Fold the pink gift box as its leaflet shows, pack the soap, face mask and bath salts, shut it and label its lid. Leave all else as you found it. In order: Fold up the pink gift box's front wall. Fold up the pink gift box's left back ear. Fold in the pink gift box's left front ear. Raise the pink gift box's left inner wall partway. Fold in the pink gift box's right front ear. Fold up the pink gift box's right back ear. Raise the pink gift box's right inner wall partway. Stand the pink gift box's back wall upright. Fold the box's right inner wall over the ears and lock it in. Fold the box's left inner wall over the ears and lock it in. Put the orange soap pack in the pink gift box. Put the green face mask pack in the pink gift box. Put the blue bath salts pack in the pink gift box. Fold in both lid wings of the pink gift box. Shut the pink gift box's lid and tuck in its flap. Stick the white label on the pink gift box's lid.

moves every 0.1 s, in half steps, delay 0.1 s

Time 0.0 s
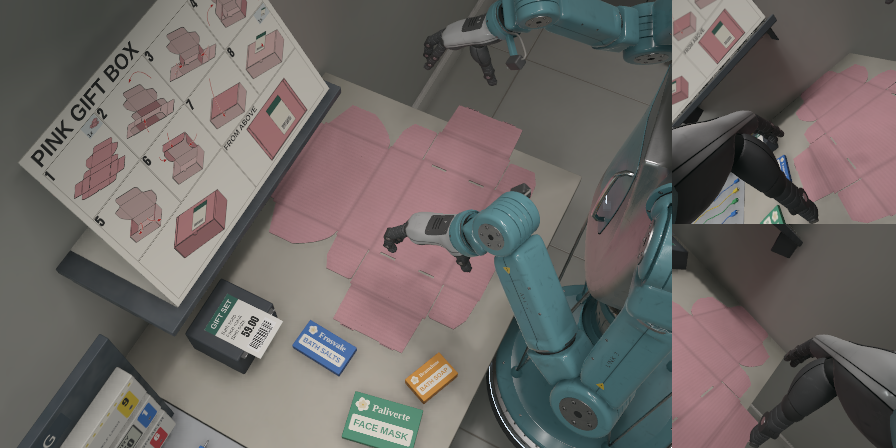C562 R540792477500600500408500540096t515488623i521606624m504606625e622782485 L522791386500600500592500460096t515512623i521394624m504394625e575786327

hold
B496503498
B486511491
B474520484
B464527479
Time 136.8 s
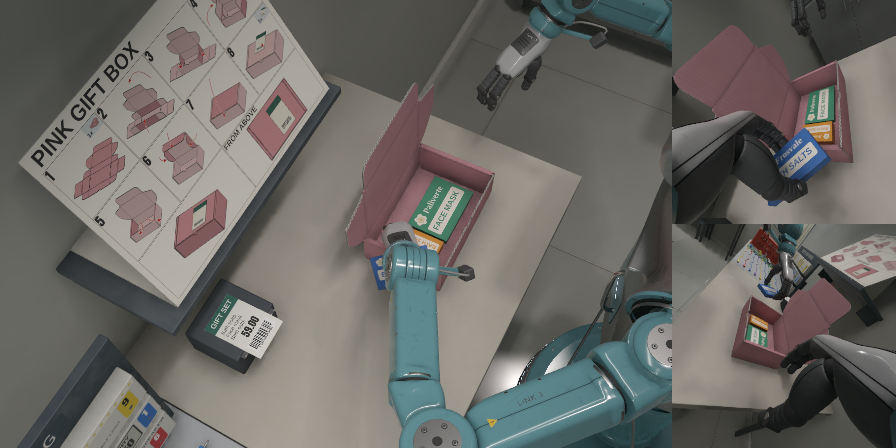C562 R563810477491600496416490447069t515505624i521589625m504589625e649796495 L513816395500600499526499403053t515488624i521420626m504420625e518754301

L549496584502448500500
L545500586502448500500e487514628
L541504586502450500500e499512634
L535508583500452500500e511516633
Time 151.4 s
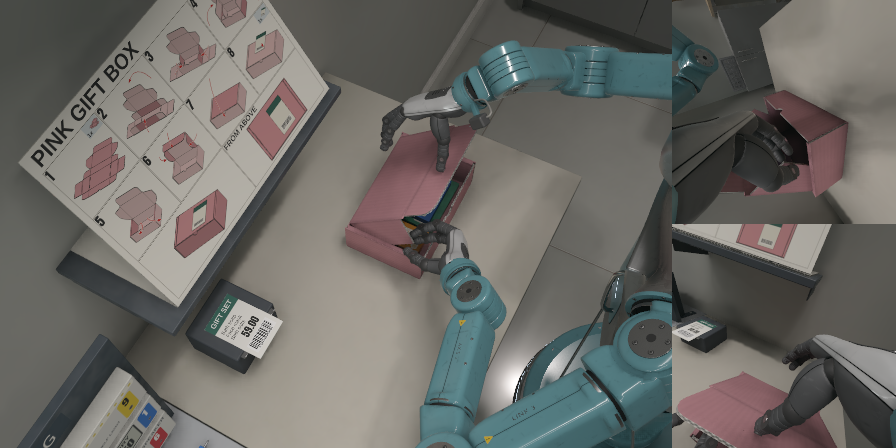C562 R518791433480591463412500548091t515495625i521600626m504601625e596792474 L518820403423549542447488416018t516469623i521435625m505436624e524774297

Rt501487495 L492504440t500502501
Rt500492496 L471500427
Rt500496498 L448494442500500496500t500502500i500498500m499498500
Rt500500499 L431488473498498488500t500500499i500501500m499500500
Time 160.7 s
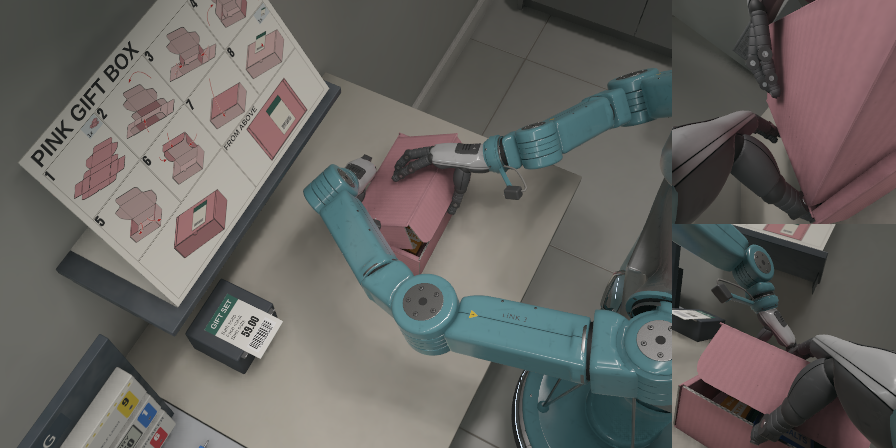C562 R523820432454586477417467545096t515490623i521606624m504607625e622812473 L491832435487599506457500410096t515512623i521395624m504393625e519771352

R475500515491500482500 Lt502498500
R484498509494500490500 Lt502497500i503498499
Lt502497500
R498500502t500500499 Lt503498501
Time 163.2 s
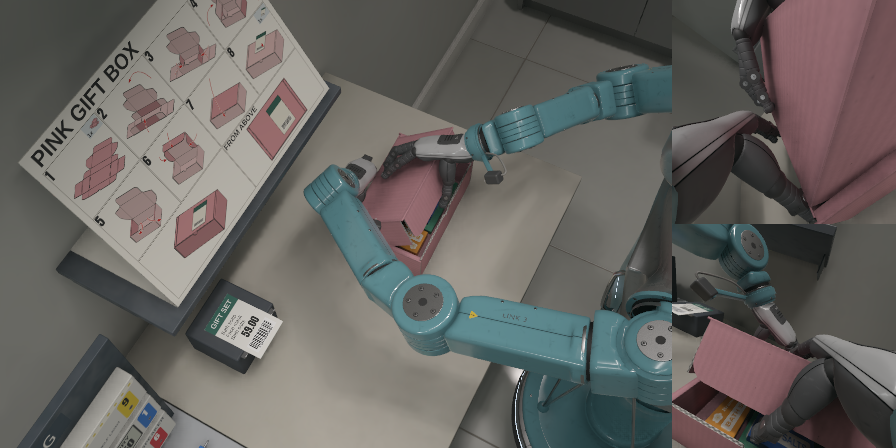C562 R519820434463589472414478546096t515490623i521606624m504606625e616808474 L492832435487599506457500410096t515512623i521394624m504393625e519771352

Rt500502500
Rt500502500
R502498500t500505501i500496501m500496500 Lt501500500i501500500
R508492498502500504500
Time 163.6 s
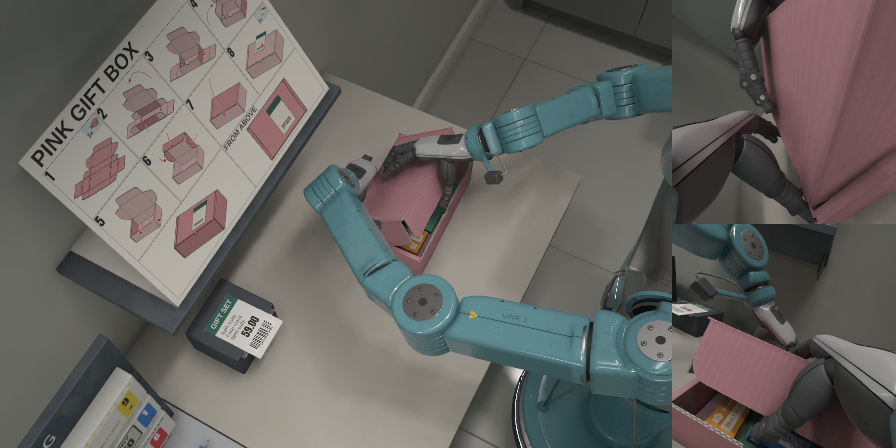C562 R519820434463589472414478546096t516491623i521606624m504606625e616808474 L492832435487599506457500410096t515512623i521394624m504393625e519771352

R512486496504500508500t499508502i500492501m500495500
R512486496504498508500t499505502m500494500
R512488496504498508500t499504501i500494500
R512490496506498512500t500506501i500498501m500499501 Li501498499
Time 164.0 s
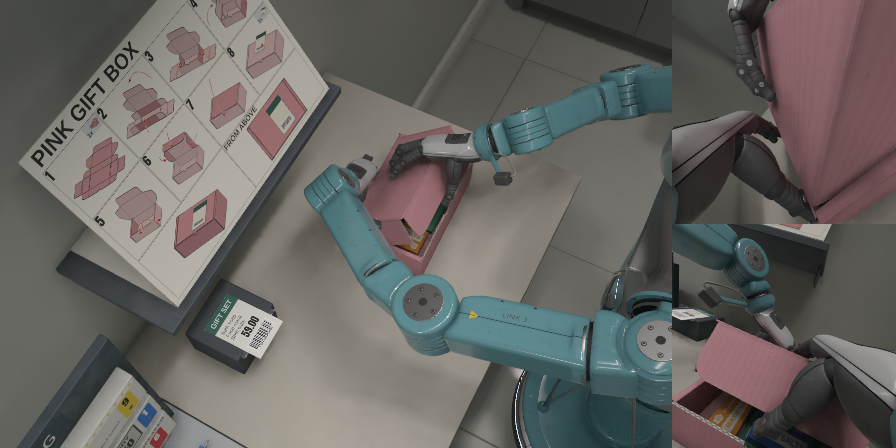C562 R521817433458587474415473545089t516495624i521597625m504601625e618809474 L492832435487599506457500410096t516512623i521395625m504393625e519771352

R512494494509498516500t500518502i499492502m500496501e520506505
R512498492511500518500t500529500i499484502m500492501
R510500494511500520500t500534498i499478501m500488500
R512500492511500522500t501526498i500478501m500488500 L500500500500500500500
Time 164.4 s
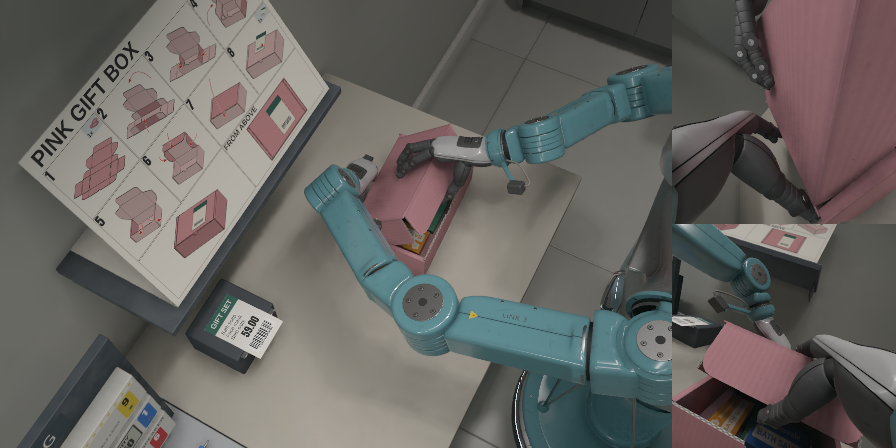C562 R523816432448583480419459543069t515511626i521593626m504597626e622811475 L492832435487599506457500410096t516512623i522397625m504393625e519771352

R510504492507500516500t502523495i500472497m500483498 Li500497499
R506514494502500502500t502515495i500477496
R500522498496498490500t501506498i499485497m500492499 Li499497499
R498530500491498482500t502498500i499492499m500497500 Lt499500500
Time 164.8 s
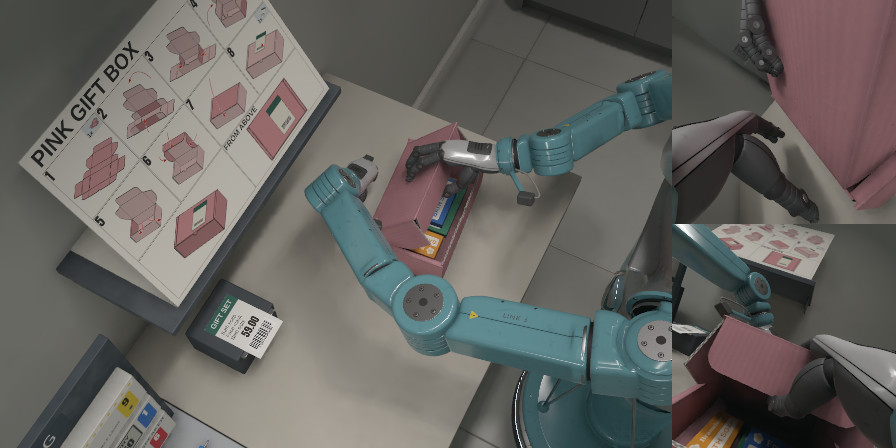C562 R525815432439578484424449540042t514527623i522583626m505585625e627814473 L492832435487599506457500410096t516512623i522396625m504393625e519771352

R498538502489500478500t502494501i498494500m499498500
R498544500489500476500t501495501i499494500m499497500
R502542500489500476500t501502500i499496500m499497500
R506536498487498473500t501509499i500498500m500497500
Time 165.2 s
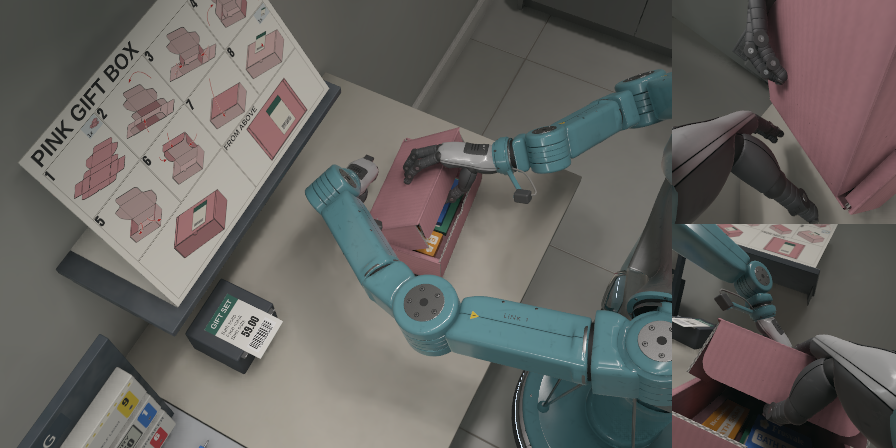C562 R525818431446582480420457542062t513514624i523588625m505592625e626813473 L492832435487599506457500410096t515512623i521394624m504393625e519771352

R508534496485498469500t501506499i499500500m500499500
R508532494483500465500t502505499i499499500m499497501e478486507
R506526494485500467500t503494500i498502501m498500502e474486507
R508522494485500469500t504487500i498505501m497502502
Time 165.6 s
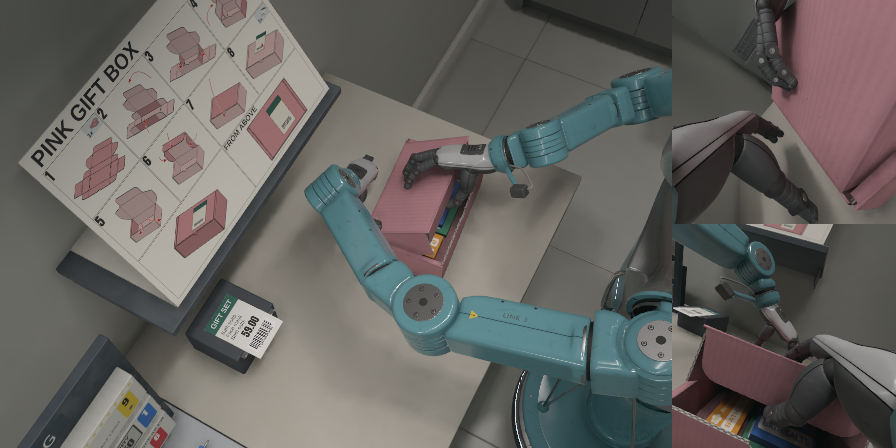C562 R527821430457587474415472545070t512512624i523594624m507600623e624812474 L492832435487599506457500410096t515512623i521394624m504393625e519771352

R506524496487500471500t505488500i497502501m497498502
R504518498489500476500t504487500i498505500m496500502
R504520498489500480500t503490500i500504500m496500502
R502522498489500482500t502493500i500502500m495499502
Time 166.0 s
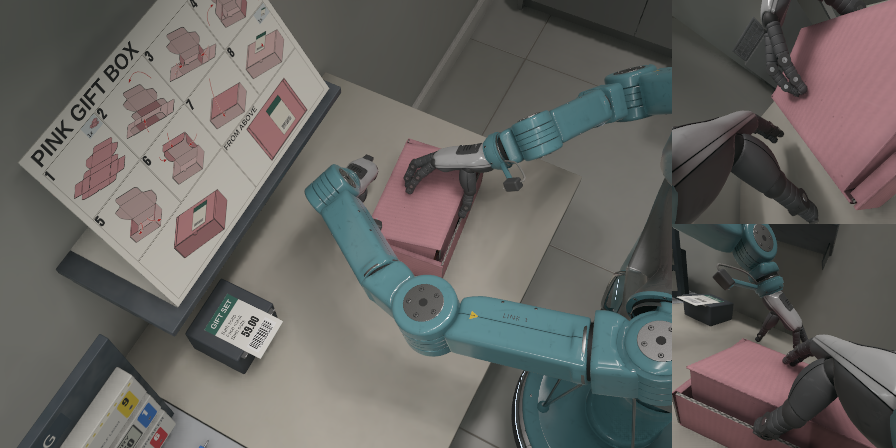C562 R529824429470590468412487546095t516493624i520600625m506606625e620811475 L492832435487599506457500410096t515512623i521394624m504393625e519771352

R502518500493500484500t500499500i501498500m497497501
Rt498504501i500497500m499496500
R502514500496500492500t498505501i500498500
Rt498504500m499495500
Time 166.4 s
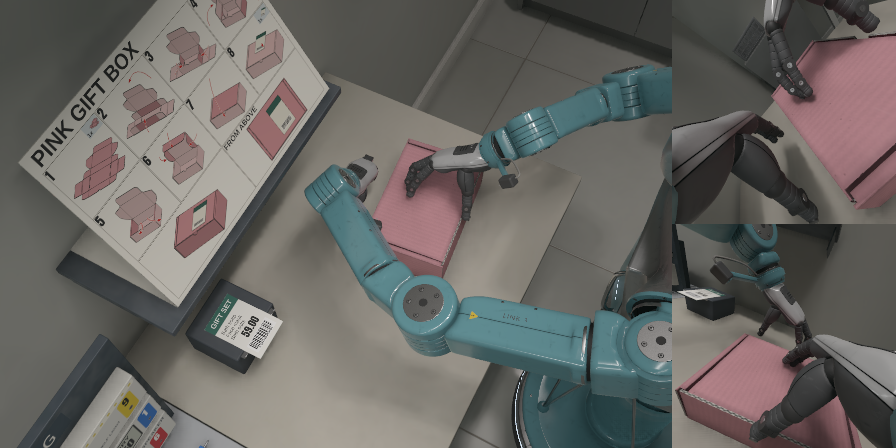C562 R529825429475590465412493546095t516492624i521599625m506606625e619810474 L492832435487599506457500410096t515512623i521394624m504393625e519771352

Rm498494501
R502500498m498493501 L493498486
R502472498t500503501i500498500m498496501 L478492457
R500450502500492496500t500513502i500491501m498494501 L465486433506492500500t500495501i500505501m500505500
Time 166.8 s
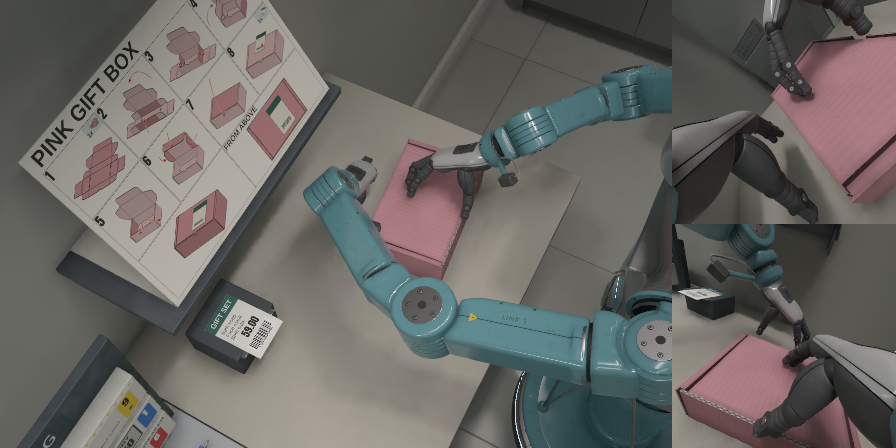C562 R530824429476591465411495546090t515495624i521598625m505602625e619810475 L491831433487599506457500410096t515512623i521394624m504393625e519771351

R500448508508476498500t501525501i500483501m500492500 L461486420522476503500
R501462520514460501500t501524500 L465488417534464505500t500492501i500507501m500510500e490508349
R503474532516450501500t500494499i500502499m500498500 L469490413540458508500t500493500i500506500m500505500e506506346
R506482546518448501500t499490499i500502499m500496500 L471488413542454508500t500490500i500509500m500509500
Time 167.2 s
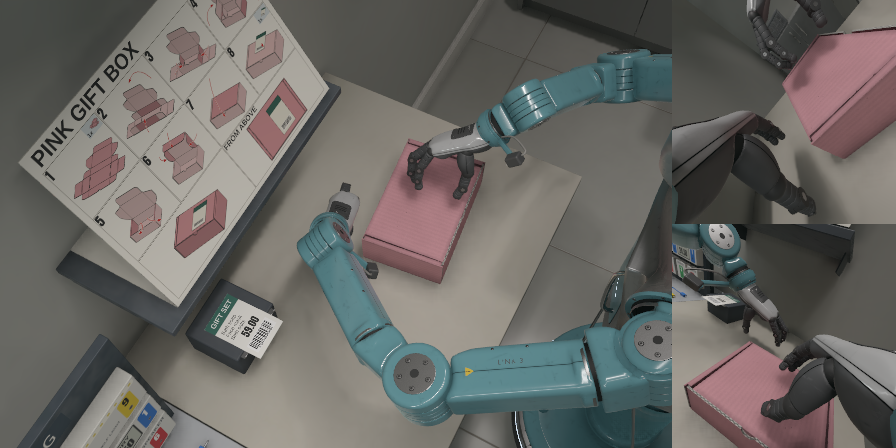C562 R530815432484593467404493526056t516518625i521583626m504594625e615804480 L483828417481596520475515404089t515505624i521401625m504401625e516772327

R508488552518450501500t499494499i500499499m500491500 L473490413542452508500t500489500i500511500m500511500
R508492550516454503500t500505499i500491500m500488500 L475490423538458507500t500494501i500503500m500504500
R504494540512464502500t500508499i500496500m500488500 L484494441530468505500t500498500i500501500m500501500
R505496532508472500500t500503500i500495500m500495500 L490496458524476503500t500495500i500504500m500504500
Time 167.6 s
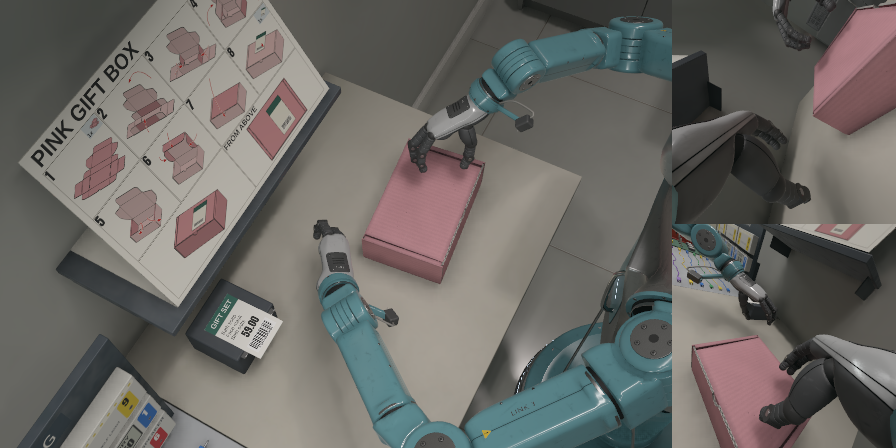C562 R532812443493597475401490490058t515510625i521582626m504585625e619795490 L477826400466586537504541409070t515495625i521410626m504409625e521772300

R505498528508476500500t500503500i500496500m500495500 L491496464522480503500t500492500i500510500m500511500
R505498528508476500500t500507500i500495500m500495500 L488498459520478505500t500489500i500511500m500512500
R505496530510474500500t500509500i500495500m500495500 L486498455522476505500t500489500i500511500m500512500
R505496532510472500500t500504500i500494500m500495500 L486500451524474505500t500499500i500501500m500501500
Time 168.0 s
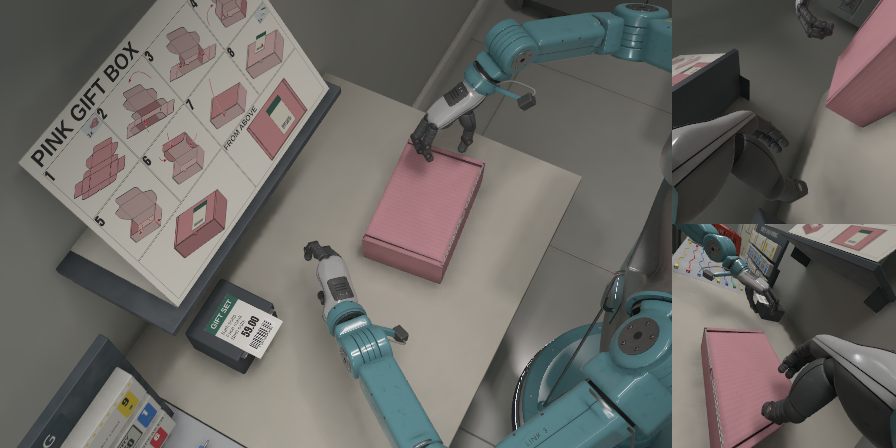C562 R533812449497598480405491471046t515516625i521577626m504578625e620790493 L475824392457579545516555418053t515487625i521419626m504419625e531782290

R505496532510472502500t500503500i500494500m500495500 L484502449526472507500t500493499i500506499m500503499
R505494538512466502500t500504500i500495500m500495500 L480504441530466507500t500499500i500503500m500503500
R508494546516456501500m500495500 L477506427536458507500t500493500i500505500m500505500
R508494548516452501500t500502500i500497500m500499500 L473510417540452508500t500497500i500504500m500504500
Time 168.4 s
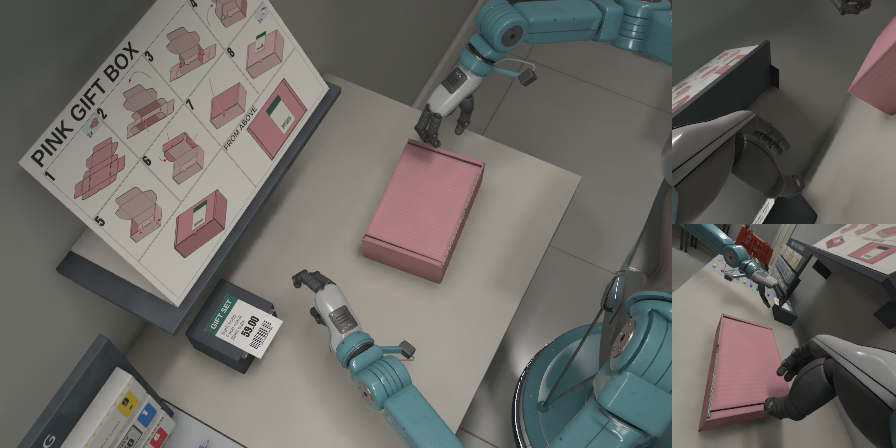C562 R534811457499599488414493449035t515522625i521570626m504572625e620786496 L471824381444567549530572437042t515482624i521425625m504424625e547800287

R508494544516456503500t500508498i500494498m500497499 L473516417540452508500t500496500i500505500m500505500
R507494534514462503500t500501500i501500500m500499500 L479518429536458507500t500496500m500505500
R505494526512470500500i500502500 L482518443528466505500t500493499i500504500m500502500e564550562
R501496514506482500500i500503501 L487514465518478505500t500501500i501500500e538532547
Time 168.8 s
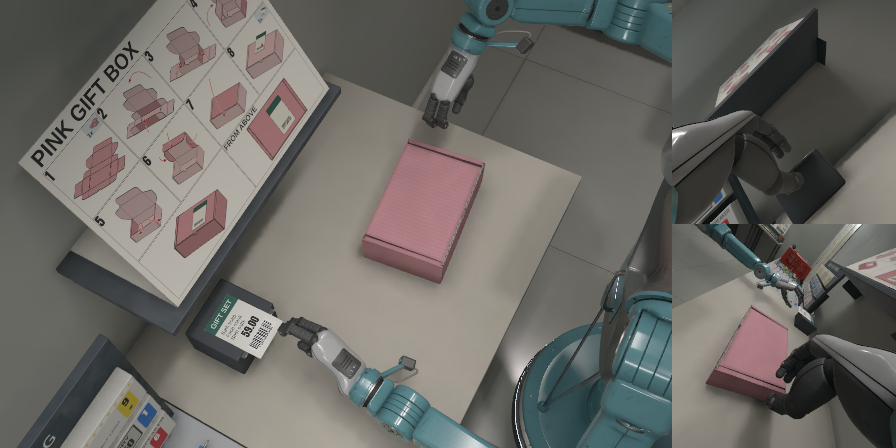C562 R536809466500600498434498425027t515526624i521567625m504569625e617782497 L466826364426550544540586470032t515477624i521430625m504430625e569818295

L494506490508490502500t500497500i500503500m500501500e515514525
Lt500501500i500499500
R500500500 L500498502
Lt500501500i500499500
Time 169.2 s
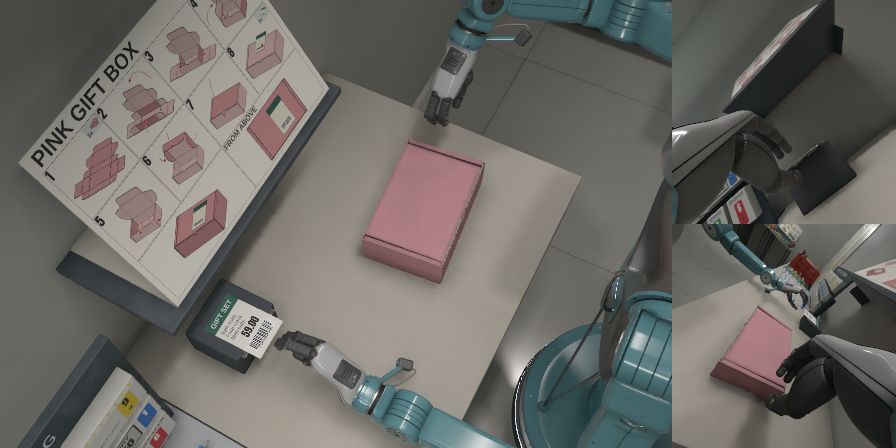C562 R536809467500600500438499421030t515524625i521569626m504570625e616781497 L464827361422547542541588478029t515475624i521431625m504431625e574822301

hold
L494500504
L477500513
L463500521
L463500521t500495499i500503499m500501500
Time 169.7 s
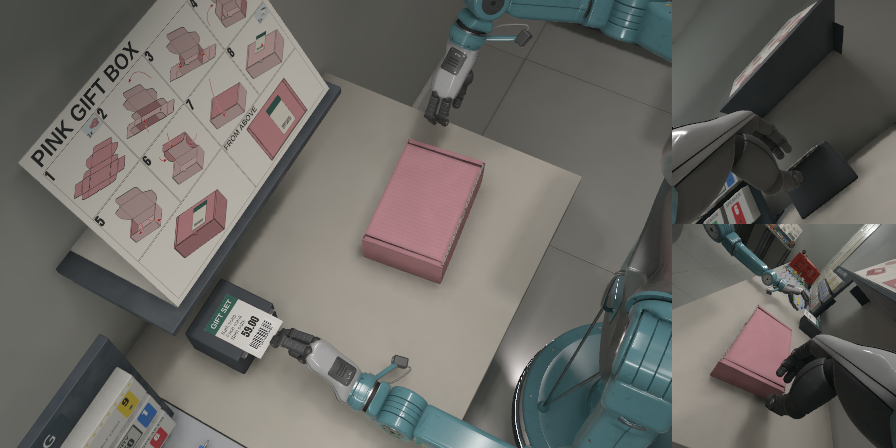C562 R536809467500600500438499422030t515524625i521569626m504570625e616781497 L461827363422547542541588478030t515476624i521431625m504431625e572822302

L473500515t500497500i500503500m500503500
L482500511t500496500m500501500
L484500509t500502500i500499500
L484500509t500501500i500501500m500501500
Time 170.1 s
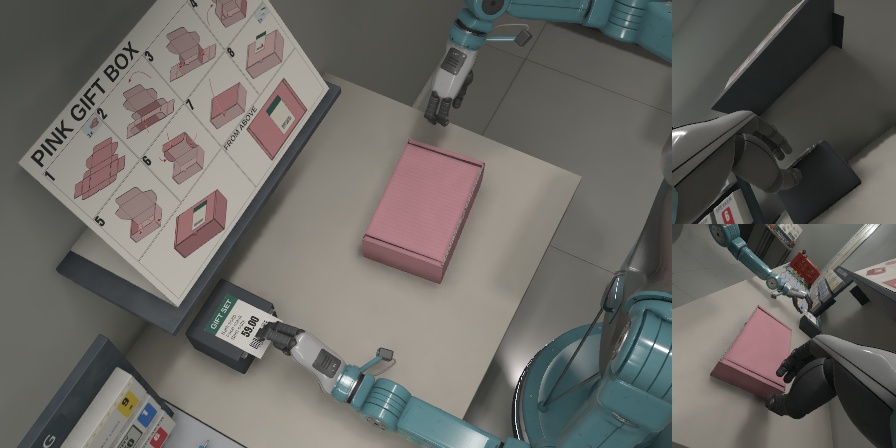C562 R536809467500600500438499422030t515524625i521569626m504570625e616781497 L456827366422547542541588478024t515472624i521433625m504433625e566821306

L488502506t500492498i500506499m500503499
L494498504t500498500i500502500m500503500
Lt500494499i500503499m500502500
L500500500t500504501i500498501m500499501
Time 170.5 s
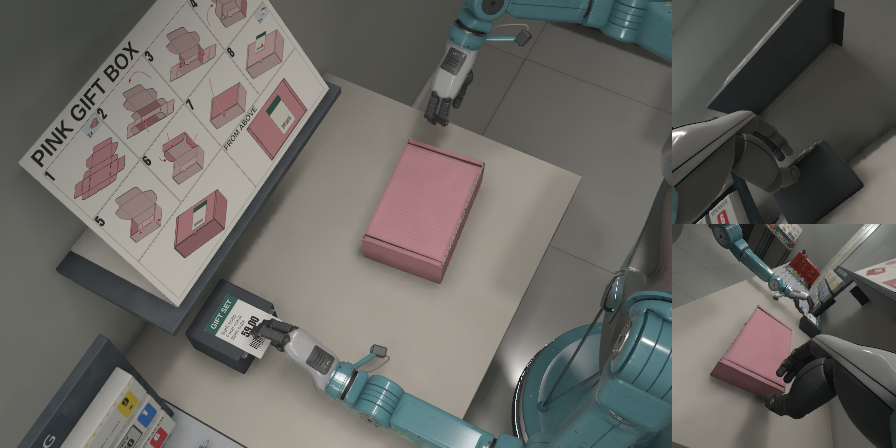C562 R536809467500600500438499422030t515524625i521569626m504570625e616781497 L454827367422547542541588478018t515469623i521437625m504435625e563821307

Lt500499501i500502501m500504501
Lt500499501m500504500
Lt500497501i500505500m500505500
Lt500496500i500506500m500506500
Lt500495500i500506500m500505500
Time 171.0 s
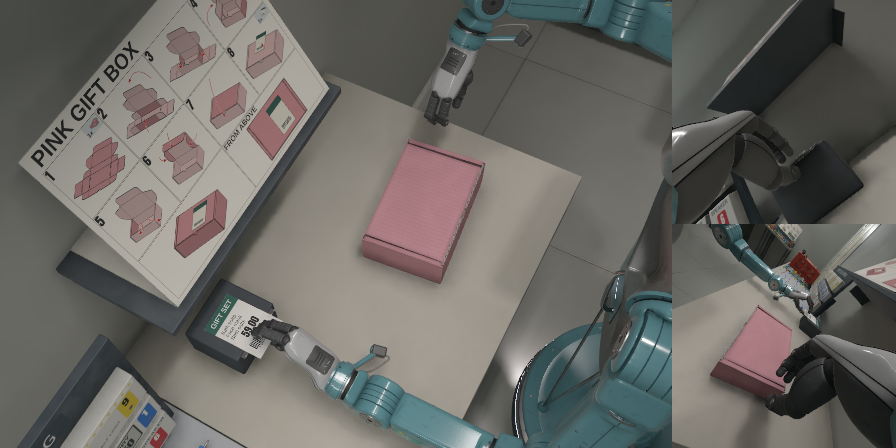C562 R536809467500600500438499422030t515524625i521569626m504570625e616781497 L454827367422547542541588478015t515468624i521438626m504439625e563821307

Lt500495500i500506500m500506500
Lt500495500i500506500m500506500
Lt500495500i500506500m500506500
Lt500495500
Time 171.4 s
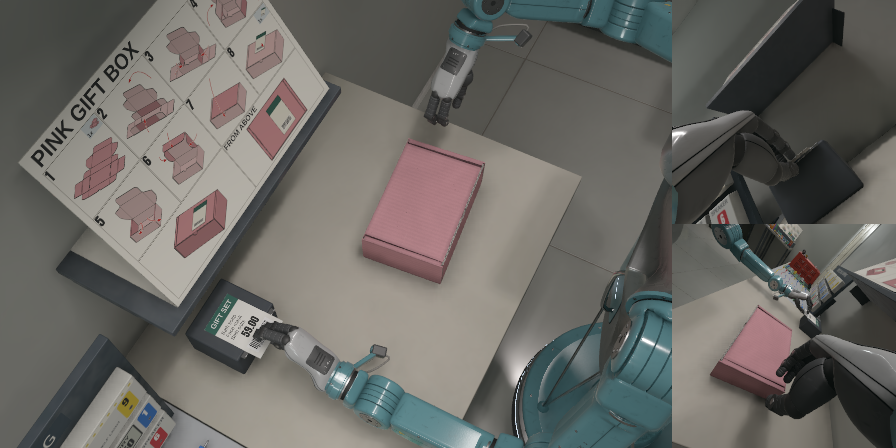C562 R536809467500600500438499422030t515524625i521569626m504570625e616781497 L454827367422547542541588478003t516463625i521445626m504445626e563821307

Lt500495498i500505498m500502498
Lt501485494i499510495m501505496
Lt502477489i499516492m501508495
Lt503476489i498518491m501509495
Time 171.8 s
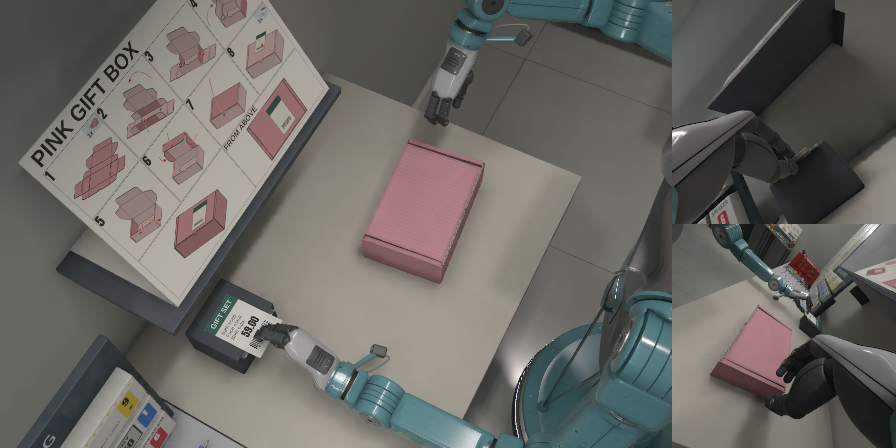C562 R536809467500600500438499422030t515524625i521569626m504570625e616781497 L453827367422547542541588478000t515461624i521447626m504447625e563821307

hold
Li493516492e506504508
hold
Le508508512
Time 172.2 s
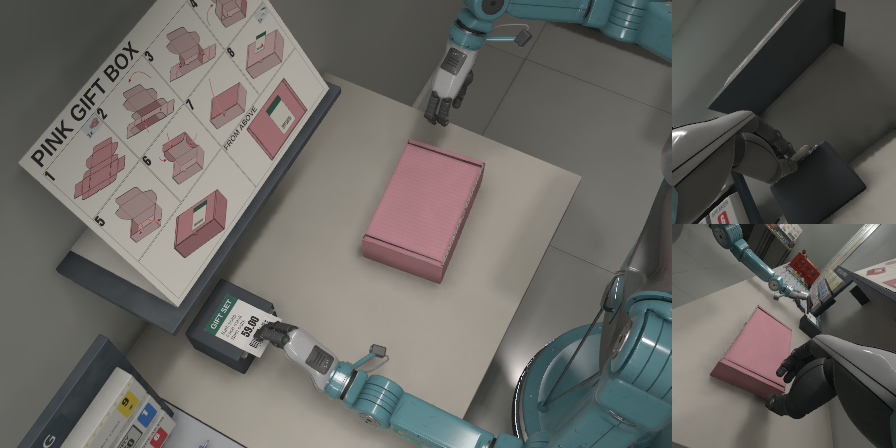C562 R536809467500600500438499422030t515524625i521569626m504570625e616781497 L453826367422546542541589478000t516459624i524449625m505448625e563821308

hold
Le509508514
hold
Le509506516
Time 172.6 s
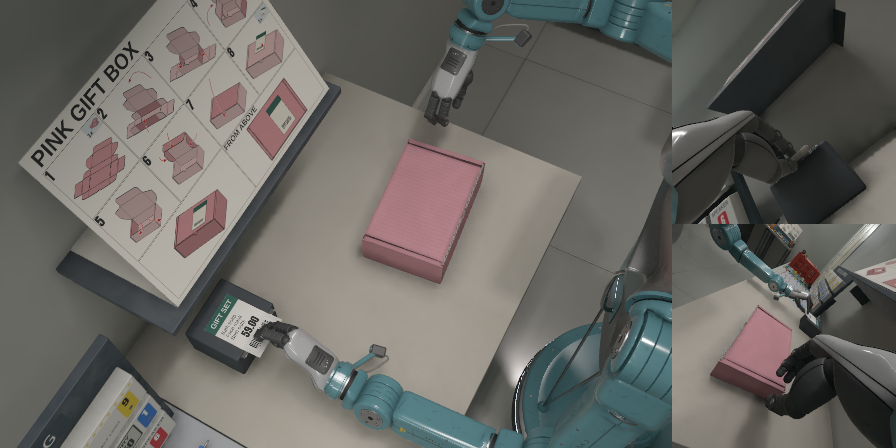C562 R536809467500600500438499422030t515524625i521569626m504570625e616781497 L453826367422546542541589478000t516459624i524449625m505448625e565822311

hold
Le509506516
Lt503477489i495518491m500508496
L502500502e508504512
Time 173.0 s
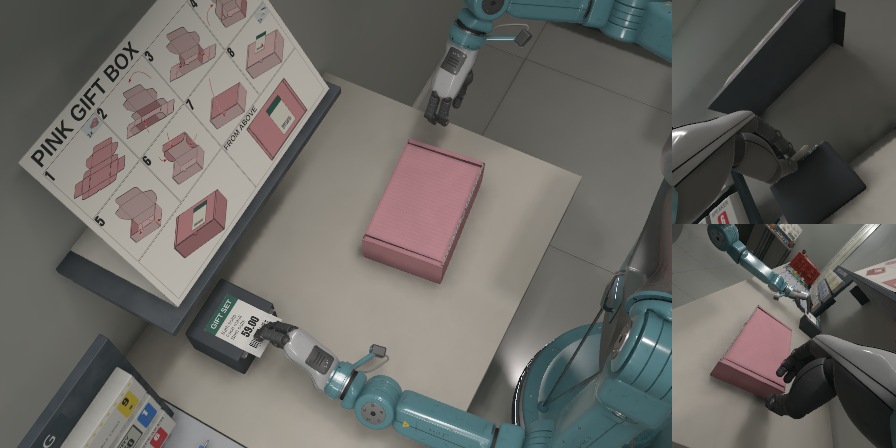C562 R536809467500600500438499422030t515524625i521569626m504570625e616781497 L453826367422546542541589478000t516459624i524449625m505448625e566823314

L502492500
L502480500
L500472500t505478490i499517492
L500466500
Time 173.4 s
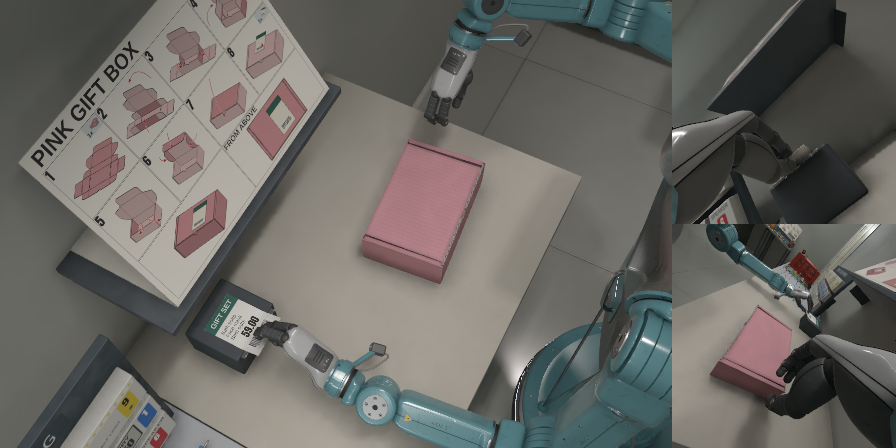C562 R536809468500600499438499422030t515524625i521569626m504570625e616781497 L453825367422547542541588478000t515458623i520449625m505448625e566823314

L498462502
L494460504
L488456506
L486452509
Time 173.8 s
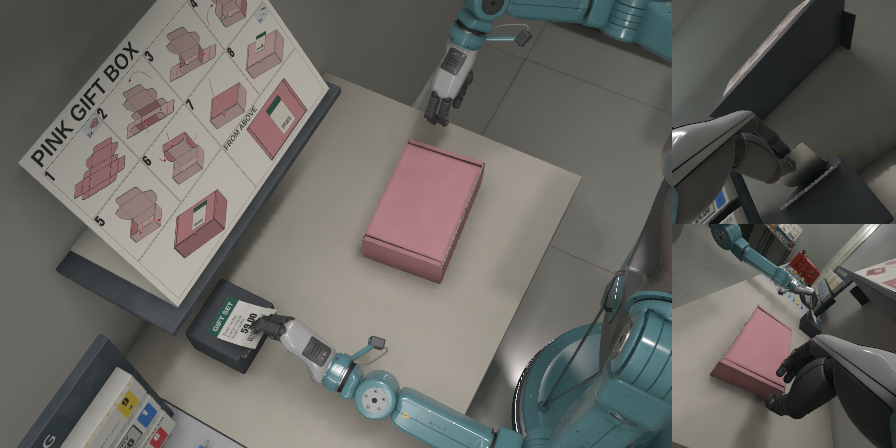C562 R536809467500600500438499422030t515524625i521569626m504570625e616781497 L453817367422547542541588478000t515458623i519449625m505448625e563821309

L484448509
L490448506
L504454496
L526462493
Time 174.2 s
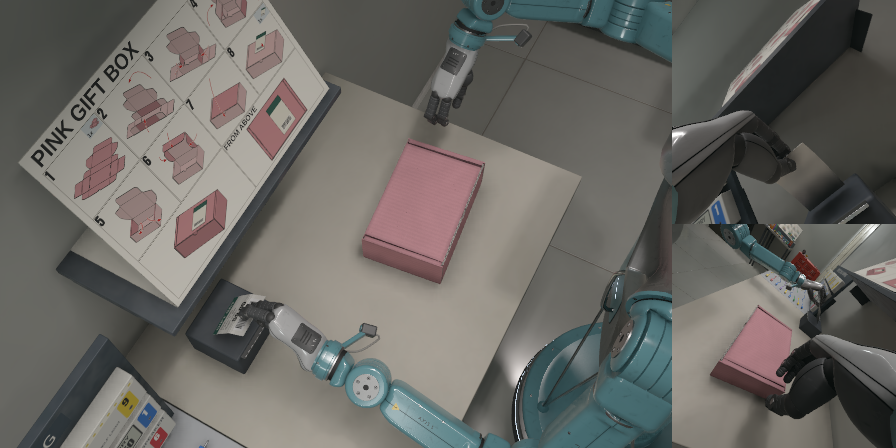C562 R536809467500600500438499422030t515524625i521569626m504570625e616781497 L450806369422547542541588478000t515458623i519449625m505448625e556816303

L550472496
L570482505e535502467
L585490515e547510476
L593496526
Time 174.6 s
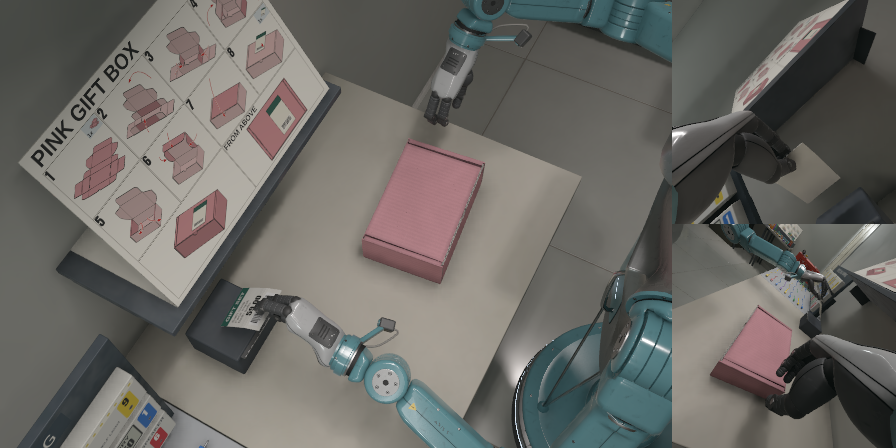C562 R536809467500600499438499422030t515524625i521569626m504570625e616781497 L459800369422547542541588478000t515458623i519449625m505448625e559814295

L595498536
L590500545
L584502557500498500500
R494502498502498500500 L577504569
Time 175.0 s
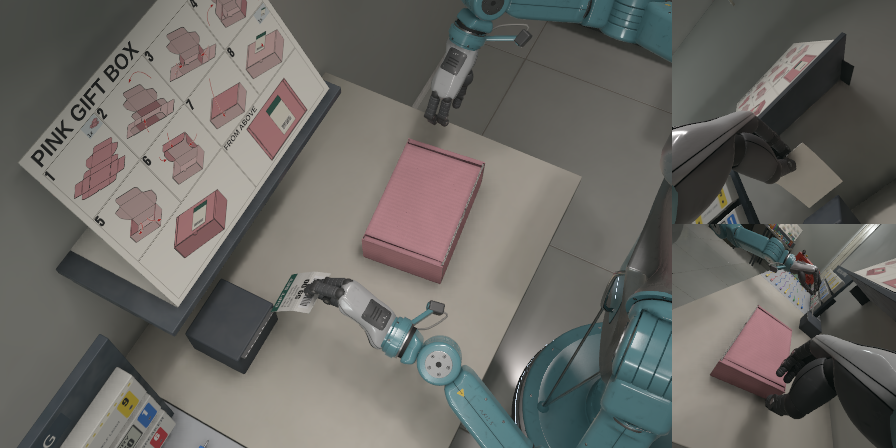C562 R536809467500600499438499422030t515524625i521569626m504570625e616781497 L479799376422547542541588478000t515458623i519449625m505448625e571819296

R484504495502496502500 L573506579500498500500e543534572
R468506493504494504500 L569508585500496500500e543530580
R452510488504490508500 L569508589e531520573
R450510486504490508500 L569506591500498500500e510510558
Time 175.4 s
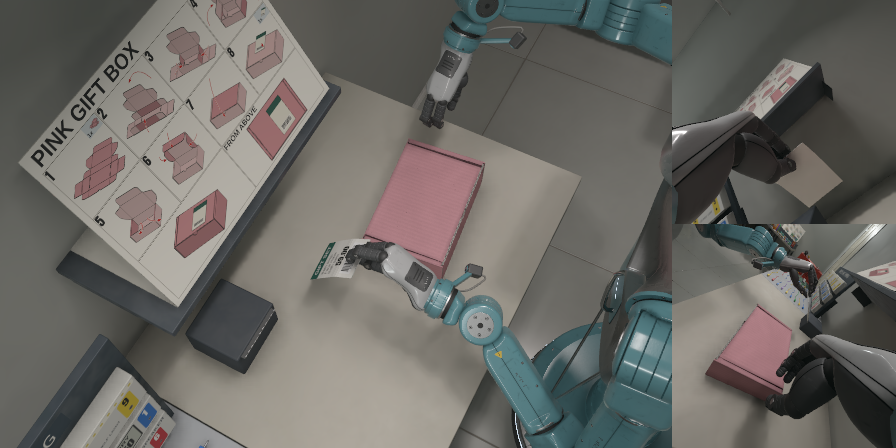C562 R532810467498600501440500420030t515524625i521569626m504570625e612781495 L495801392421547539542588479000t515458623i519449625m505448625e581826311

R462510489504492506500 L569506589500498500500e490506552
R478504495 L569508589500496500500e478502551
R490502498500498502500 L569508589e472500557
R498500500 L569506589500498500500e468496563
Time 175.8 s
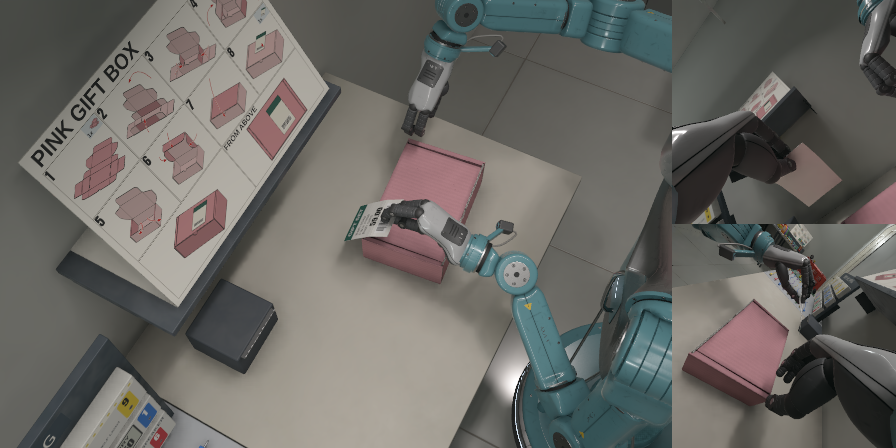C562 R524811464494600503445499416030t515524625i521569626m504570625e606780491 L510802411420547537543588480000t515458623i519449625m505448625e580828324

L569506589500498500500e481494573
L563506580500498500500e505494574
L552506564e514494561
L534502541e504494540
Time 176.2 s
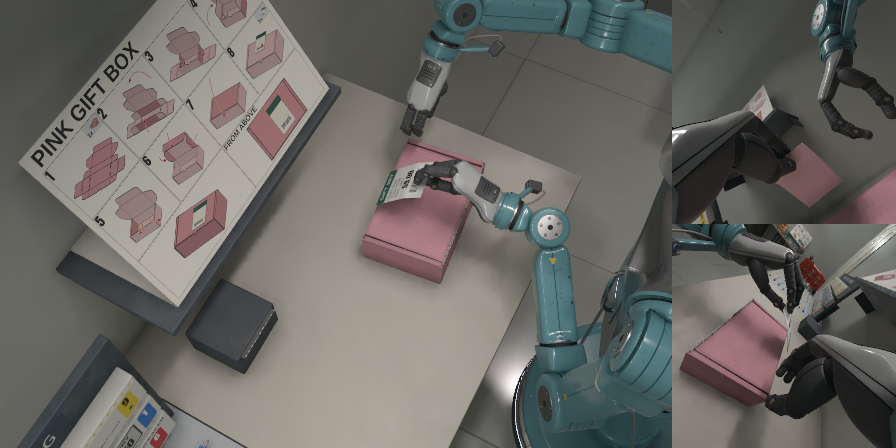C562 R524811464494600503445499416030t515524625i521569626m504570625e606780491 L524803430419546535542589482000t515458623i519449625m505448625e577827338

L513500519500500500500e497496518
Le498498506
L500500500
L500500500
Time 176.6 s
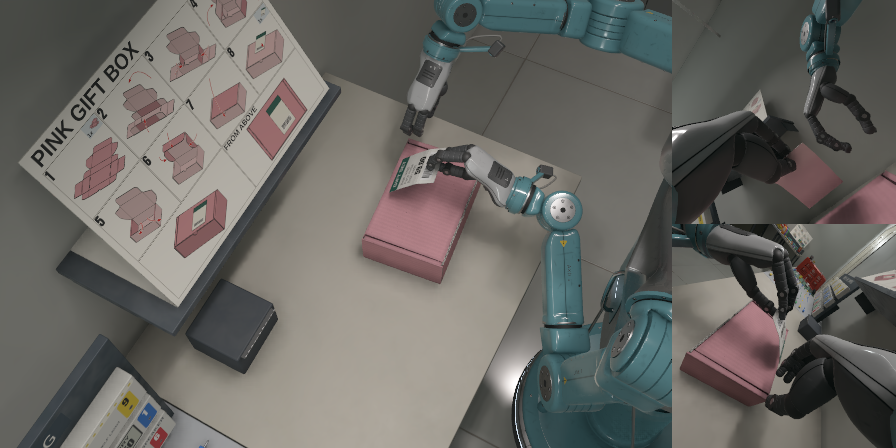C562 R524811464494600503445499416030t515524625i521569626m504570625e606780491 L528804435418546535542589482000t515458623i519449625m505448625e578826344

L500506500
L502516500
R498500498 L502524498
R496502490 L502524498
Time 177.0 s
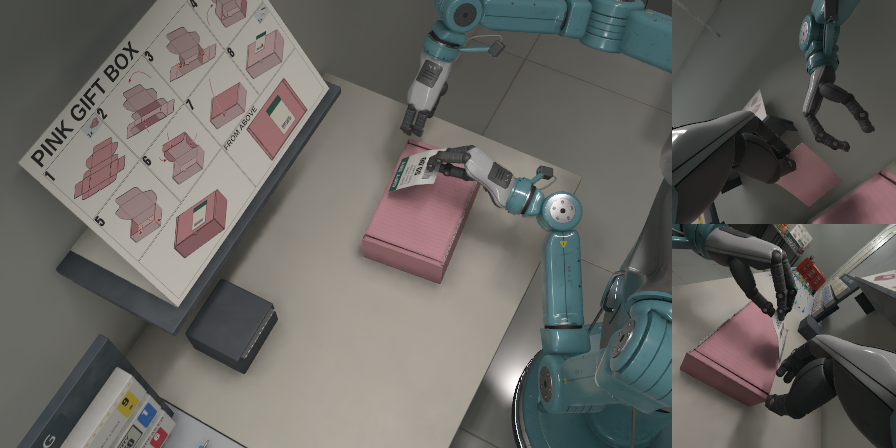C562 R524811464494600503445499416030t515524625i521569626m504570625e606780491 L528805435419546535543589482000t515458623i519449625m505448625e578826343

R491506482 L506524496
R487510471 L512526494
R487512467 L514528493
R487512465 L516526493
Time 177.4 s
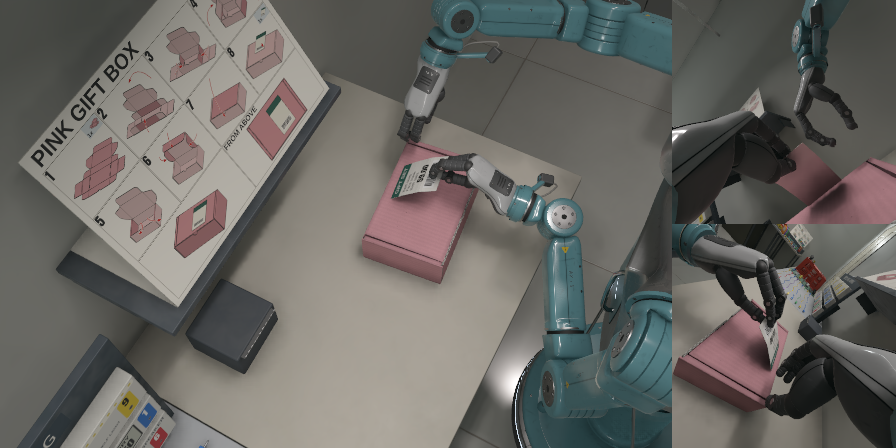C562 R522813461494600503445499416030t515524625i521569626m504570625e604781489 L530810435419546535543589481000t515458623i519449625m505448625e579827341

R485510465 L516526493
R485510465 L514526493
R485510465 L512524494
R485512465 L508522496
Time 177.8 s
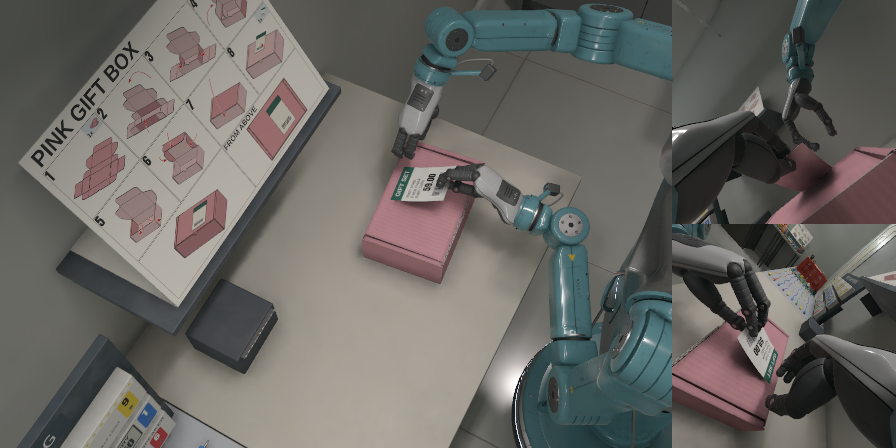C562 R519815453494600503445499416030t515524625i521569626m504570625e601782486 L533816433419546535543589482000t515458623i519449625m505448625e581827339

R485510469 L506518498
R489508478e488496492 L504512498t506480491i500518492
R493504484 L502508500
L500504500
